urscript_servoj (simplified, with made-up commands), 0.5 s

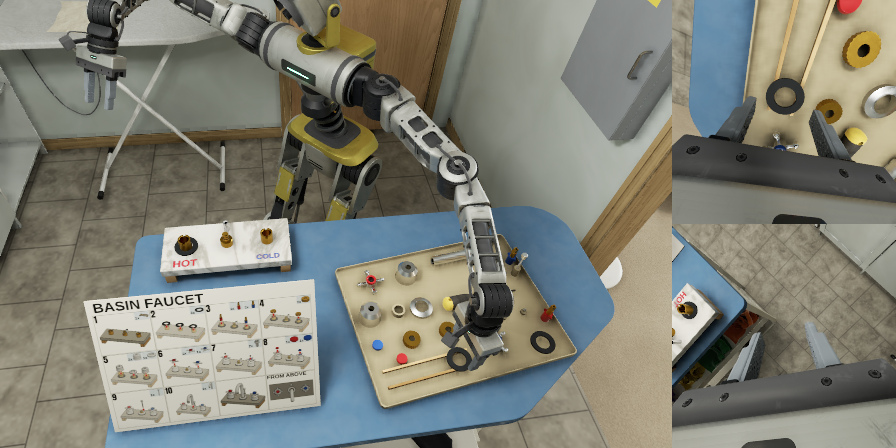R joints 139 65 -124 103 -79 70 21, 498 -318 296, 46 12 -88, 24 -97 0, 52. L joints 82 74 -98 32 -78 80 -74, 349 708 67, 0 0 -100, -53 -85 0, 68. Torso joints 435. Base. Camera 922 748 1040, -52 -38 -76, -63 77 5
right: servoj([2.4182, 1.1280, -2.1613, 1.7912, -1.3706, 1.2177, 0.3581])
right: rq_move(135)
left: servoj([1.4356, 1.2852, -1.7156, 0.5663, -1.3617, 1.3928, -1.2942])
left: rq_move(98)
set_torso([0.435])
set_base([0.000, 0.000, 0.0000])

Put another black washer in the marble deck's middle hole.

left: servoj([1.3365, 1.2575, -1.7079, 0.5294, -1.2963, 1.3284, -1.3149])
set_base([0.000, 0.000, 0.0001])
